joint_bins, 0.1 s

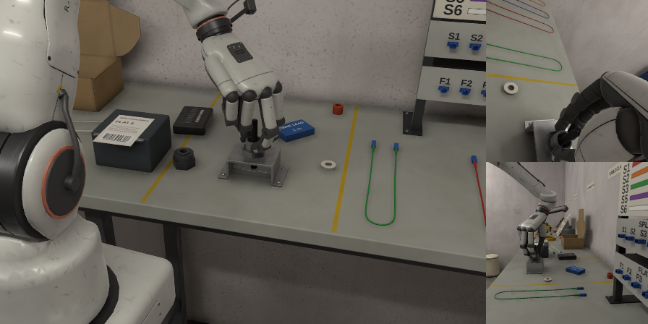R joints -4 27 102 -58 91 113, 548 -93 939, 1 -1 -100, -52 -86 1, 22, tips 21 45 176, 34 88 178, 9 88 178, -14 60 80, -31 59 73. Torso joints 539. Camera -302 -378 1418, 81 29 -51, 34 -94 0

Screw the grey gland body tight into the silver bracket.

134 137 113 135 149 141 13 128 127 128 128 129 128 128 128 128 128 128 128 128 128 128 128
